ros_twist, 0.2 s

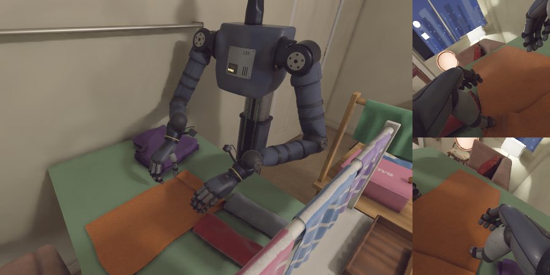R 515 -27 867, 5 24 -97, 100 -8 4, 50, tips 15 15 124, 21 79 125, 3 79 125, -13 80 121, -28 81 109. L 505 151 853, 33 -27 -91, -91 15 -37, 79, tips 14 1 124, 21 -93 125, 4 -94 125, -13 -94 121, -27 -93 108. Base. Camera 909 485 1441, -66 -54 -53, -65 76 3

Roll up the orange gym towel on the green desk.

right_twist: {linear: {x: 0.000, y: 0.000, z: 0.000}, angular: {x: 0.00, y: 0.00, z: 0.00}}
right_gripper: {position: 0.050}
right_thumb: {thumb_x: 0.000, thumb_y: 0.000, thumb_z: 0.000}
right_index: {index_x: 0.000, index_y: 0.000, index_z: 0.000}
right_middle: {middle_x: 0.000, middle_y: 0.000, middle_z: 0.000}
right_ring: {ring_x: 0.000, ring_y: 0.000, ring_z: 0.000}
right_little: {little_x: 0.000, little_y: 0.000, little_z: 0.000}
left_twist: {linear: {x: 0.042, y: -0.023, z: 0.042}, angular: {x: -0.02, y: 0.34, z: 0.09}}
left_gripper: {position: 0.071}
left_thumb: {thumb_x: 0.001, thumb_y: -0.011, thumb_z: -0.003}
left_index: {index_x: 0.000, index_y: 0.010, index_z: 0.000}
left_middle: {middle_x: 0.000, middle_y: 0.005, middle_z: 0.000}
left_ring: {ring_x: 0.000, ring_y: 0.012, ring_z: 0.000}
left_little: {little_x: 0.004, little_y: 0.010, little_z: 0.005}
cmd_vel: {linear: {x: 0.000, y: 0.000}, angular: {z: 0.00}}
